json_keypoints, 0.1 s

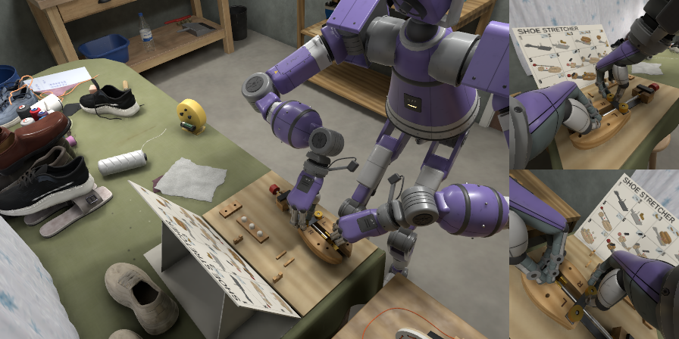R 487 -52 802, 3 0 -100, 100 5 3, 18, tips 15 29 125, 23 62 126, 7 61 126, -10 43 56. L 458 35 801, -11 -48 -87, -88 45 -14, 0, tips 15 -42 124, 22 -51 126, 4 -50 125, -11 -45 118. Base. Camera 1008 325 1595, -50 -53 -68, -67 74 -8
{"right": {"points": [482.7, -51.9, 921.6, 467.9, -53.3, 801.1, 505.6, -51.6, 802.3], "thumb": [15.1, 28.7, 124.6], "index": [23.4, 62.2, 125.8], "middle": [6.6, 60.7, 125.9], "ring": [-9.9, 42.7, 55.6]}, "left": {"points": [471.2, 92.1, 905.7, 449.2, 39.1, 799.8, 466.9, 30.1, 802.6], "thumb": [14.6, -41.6, 123.8], "index": [21.6, -51.1, 125.8], "middle": [4.0, -49.5, 124.9], "ring": [-11.2, -45.0, 118.0]}, "base": [0.0, 0.0, 0.000]}

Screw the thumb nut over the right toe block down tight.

{"right": {"points": [483.3, -53.6, 921.7, 466.8, -63.6, 801.0, 506.5, -40.6, 802.4], "thumb": [15.2, 26.0, 124.6], "index": [23.7, 67.1, 125.8], "middle": [6.5, 66.8, 125.3], "ring": [-9.9, 41.7, 58.6]}, "left": {"points": [470.8, 92.7, 898.6, 447.3, 39.5, 793.1, 465.0, 30.5, 795.7], "thumb": [15.6, -45.5, 122.8], "index": [20.7, -47.4, 124.5], "middle": [3.9, -49.8, 124.4], "ring": [-12.2, -51.6, 121.7]}}
